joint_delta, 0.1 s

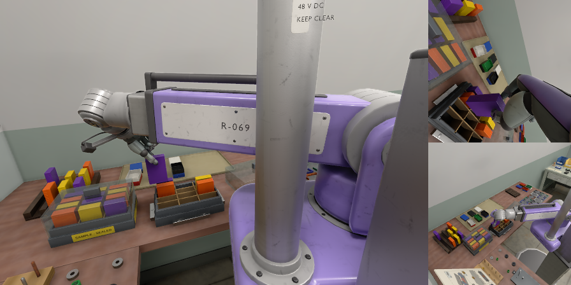R joints -74 94 25 -46 -93 43, 324 436 201, 15 -48 -86, 96 29 0, 0, tips 15 35 122, 15 68 123, 7 32 70, -8 28 65, -17 31 57. Torso joints 697. Base. Camera -240 238 441, 95 2 -33, 0 -100 -5

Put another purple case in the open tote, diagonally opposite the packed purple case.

R499499501500500500500t501512496i502490498m500500500r500500499l500500501 B505448500
